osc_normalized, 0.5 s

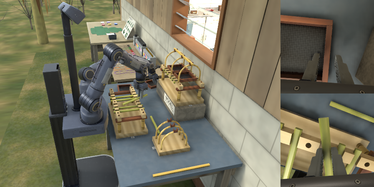R 424 -36 217, 0 0 -100, 43 -90 0, 15. L 701 451 49, 33 9 -94, 28 -96 1, 28. Base. Camera 53 -1481 1093, 22 84 -50, 97 -24 1

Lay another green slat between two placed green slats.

[-0.259, 0.044, -0.053, -0.003, -0.005, -0.542, 1.00, 0.000, 0.000, 0.000, 0.000, 0.000, 0.000, 0.49, 0.000, 0.000, 0.000]
